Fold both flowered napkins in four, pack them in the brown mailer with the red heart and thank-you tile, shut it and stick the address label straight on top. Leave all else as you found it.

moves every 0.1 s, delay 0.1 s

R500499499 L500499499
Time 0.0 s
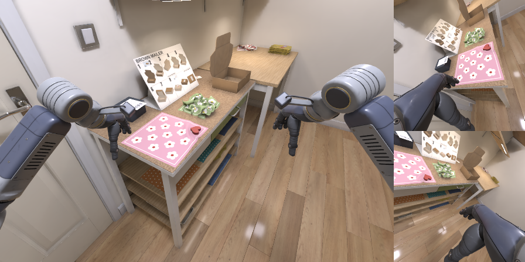C537 R566585351500600500502500600096t515488623i521606624m504606625r487607622l472604602e611581281 L443592357500600500498500400096t515512623i521394624m504394625r487393622l472396602e393585289 E500538

E500509
E500529
E499549
E499553
E499539
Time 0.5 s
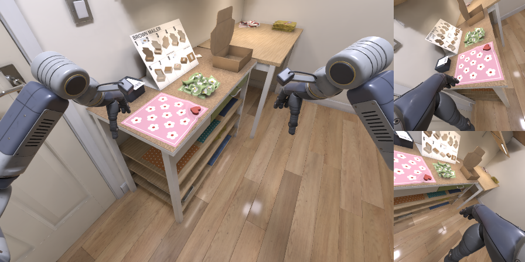C545 R566582353500600500503500600096t515488623i521606624m504606625r487607622l472604602e611578283 L443589358500600500498500400096t515512623i521394624m504394625r487393622l472396602e393582290 E500545

hold
hold
hold
hold
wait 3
R500495499e500496500 L500495499e500496500
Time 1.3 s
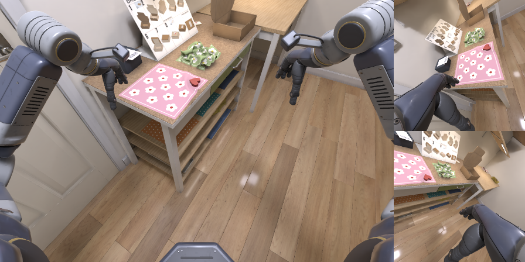C550 R566580354500600500502500600096t515488623i521606624m504606625r487607622l472604602e611576284 L443587360500600500498500400096t515512623i521394624m504394625r487393622l472396602e393580291 E500551

R500488499e500488500 L500488499e500488500
R500480499e499481501 L500480499e501481501
R500475498e499477502 L500475498e501477502
R500474498e499477502 L500474499e501477502
R500476499e499477502 L500476499e501477502
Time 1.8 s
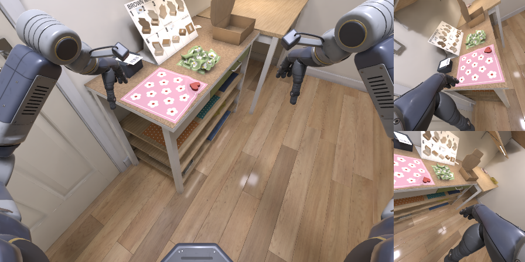C550 R566579354500600500502500600096t515488623i521606624m504606625r487607622l472604602e611575284 L443586360500600500498500400096t515512623i521394624m504394625r487393622l472396602e393580292 E500551

R500478500e499479501 L500479499e500479501
R499480499e499481501 L500481499e500481500
R499481499e499482500 L500481499e501482500
R500486499e500484498 L500485499e500484498
R500493499 L500493499
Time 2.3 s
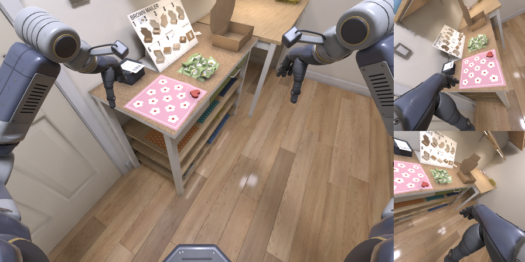C550 R566579354500600500502500600096t515488623i521606624m504606625r487607622l472604602e611574285 L443586360500600500498500400096t515512623i521394624m504394625r487393622l472396602e393578292 E500551

hold
R500500499
hold
hold
hold
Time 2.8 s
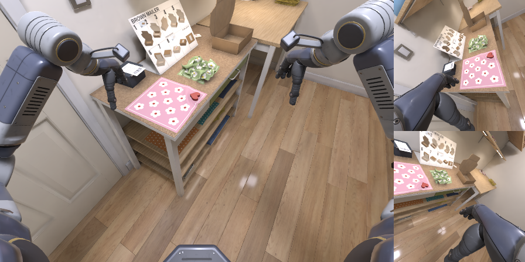C550 R566580354500600500502500600096t515488623i521606624m504606625r487607622l472604602e611576284 L443587360500600500498500400096t515512623i521394624m504394625r487393622l472396602e393580291 E500551

B501497503
B502492508
B504486515
B506480521
B508474527
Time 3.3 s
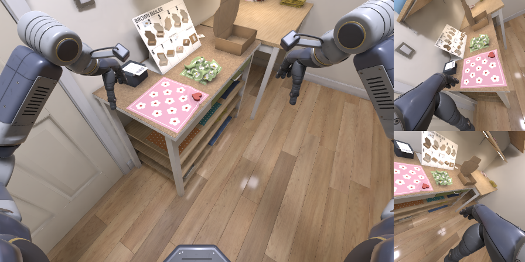C550 R566580354500600500502500600096t515488623i521606624m504606625r487607622l472604602e611576283 L443587360500600500498500400096t515512623i521394624m504394625r487393622l472396602e393580292 E500551

L502499499 B509468533
B511463539
B513458544
B515454549
B517450553
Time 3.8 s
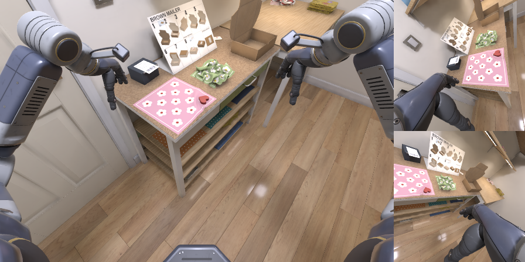C550 R566580355500600500502500600096t515488623i521606624m504606625r487607622l472604602e610576282 L443587360500600500498500400096t515512623i521394624m504394625r487393622l472396602e392580293 E500551

B518446557
B519442561
B520440565
B521437567
B522435569
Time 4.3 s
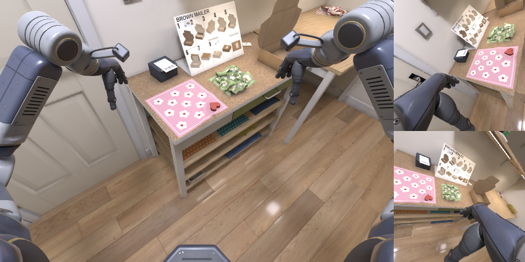C550 R566580355500600500502500600096t515488623i521606624m504606625r487607622l472604602e611576285 L443587360500600500498500400096t515512623i521394624m504394625r487393622l472396602e393580292 E500551

B523434571
B523433572
B523432572
B523432572
B523433572
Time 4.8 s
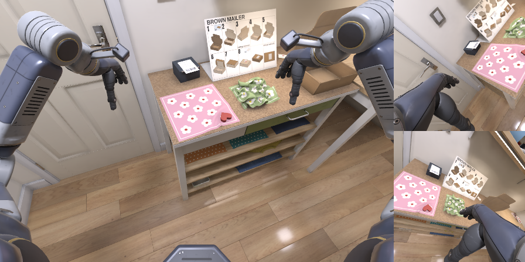C550 R566580355500600500502500600096t515488623i521606624m504606625r487607622l472604602e608576281 L443587360500600500498500400096t515512623i521394624m504394625r487393622l472396602e391580294 E500551

B523434570
B522436568
B521438566
B520441564
B519444560
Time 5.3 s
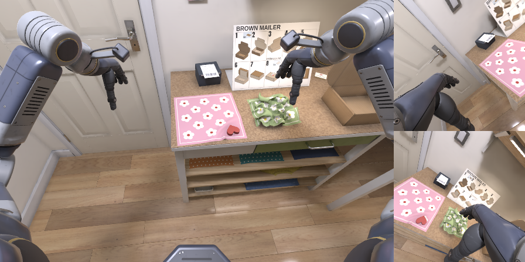C550 R566580355500600500502500600096t515488623i521606624m504606625r487607622l472604602e608576281 L443587360500600500498500400096t515512623i521394624m504394625r487393622l472396602e391580293 E500551

B517448556
B515451552
B514455547
B513460542
B511466537
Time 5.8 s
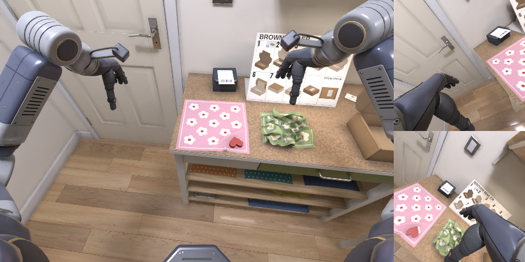C550 R566580354500600500502500600096t515488623i521606624m504606625r487607622l472604602e609576282 L443587360500600500498500400096t515512623i521394624m504394625r487393622l472396602e392580293 E500551

B509471531
B507476525
B505482519
B503488512
B501494506
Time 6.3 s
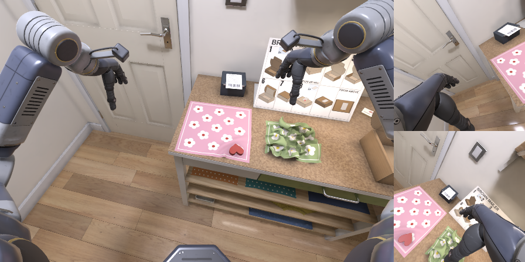C551 R566580354500600500502500600096t515488623i521606624m504606625r487607622l472604602e610576283 L443587359500600500498500400096t515512623i521394624m504394625r487393622l472396602e392580291 E500551

hold
hold
hold
hold
hold
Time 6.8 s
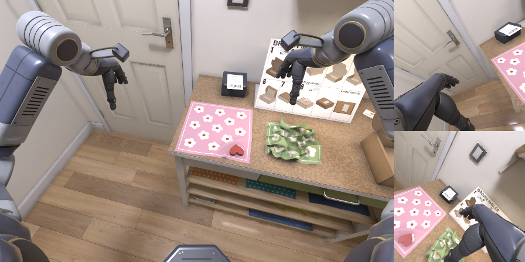C550 R566580354500600500502500600096t515488623i521606624m504606625r487607622l472604602e611576284 L443587360500600500498500400096t515512623i521394624m504394625r487393622l472396602e393580291 E500551

hold
R499500499500499500500
R496503499500497500500e496507502
R492507500501494501500e492515503
R489510500501492501500e488523504
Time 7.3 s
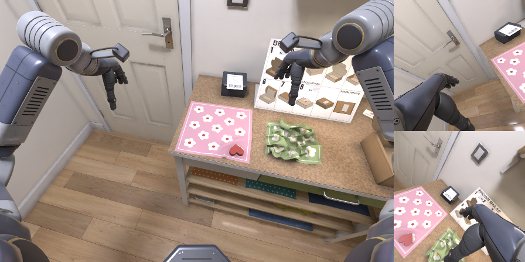C550 R565582355500600500499500600096t515488623i521606624m504606625r487607622l472604602e610577285 L443587360500600500498500400096t515512623i521394624m504394625r487393622l472396602e393580291 E500551

R487513500501490501500e485527504
R484517500501488501500e482531502
R482521499502486502500e478535500
R481525497502485502500e474539497
R481528496502486501500e471540494
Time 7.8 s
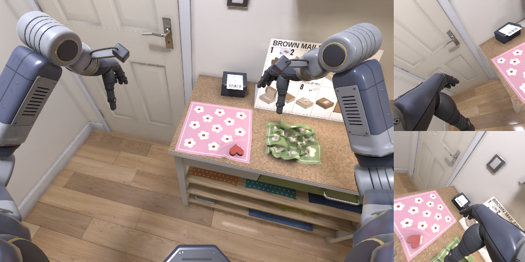C550 R556591355496600502477497597096t515488623i521606624m504606625r487607622l472604602e601592286 L443587360500600500498500400096t515512623i521394624m504394625r487393622l472396602e393580291 E500551

R482531494502486500500e468539491
R483534492502486500500e467538486
R483536490501487500500e467535483
R485537488500488500500e467531480
R487536486500489499500e469528478
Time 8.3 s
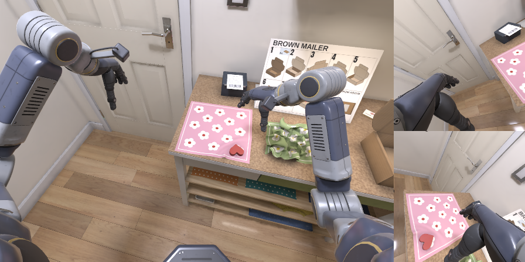C550 R546610352495600503452495588096t515488623i521606624m504606625r487607622l472604602e584614280 L443587360500600500498500400096t515512623i521394624m504394625r487393622l472396602e393580291 E500551

R489535484500490498500e473523477
R491532484500491498500e477519478
R493528484499493498500e480514480
R495524486499494498500e484510483
R496518489499496498500e489507487
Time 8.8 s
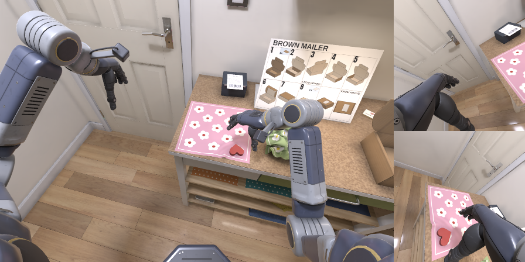C550 R541628344498600502438497578096t515488623i521606624m504606625r487607622l472604602e569626267 L443587360500600500498500400096t515512623i521394624m504394625r487393622l472396602e393580291 E500551

R498511492499497499500e493504492
hold
R500501498500500500500
R500500499
hold
